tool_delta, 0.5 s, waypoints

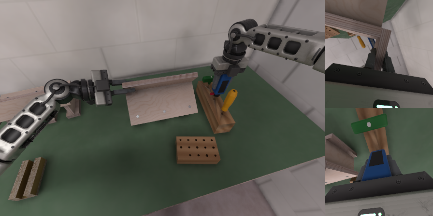R 241 380 443, 0 100 1, 99 0 14, 42. L -113 329 376, 88 25 40, -19 -58 79, 18. Base. Head 0 50. Camera 535, 0 77 64, 100 0 0

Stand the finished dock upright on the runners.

R500500499500500500490 L539508514516500455482 B500500500 E501500
